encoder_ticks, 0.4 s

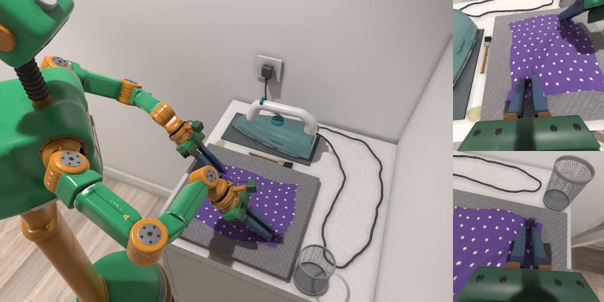R joints 61 60 -75 106 -152 80 88, 470 -333 35, 57 -43 -70, -60 -80 0, 11. L joints 51 12 -68 100 -150 65 31, 425 -101 35, 50 -52 -69, -72 -69 0, 13. Torso joints 793. Camera 199 -732 853, 25 63 -74, 93 -37 0
2737,2732,1199,3254,317,2957,3053,11,2629,2180,1269,3186,341,2793,2405,13,793

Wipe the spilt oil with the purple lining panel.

2739,2720,1199,3235,323,2950,3041,6,2629,2172,1266,3178,341,2796,2406,7,793
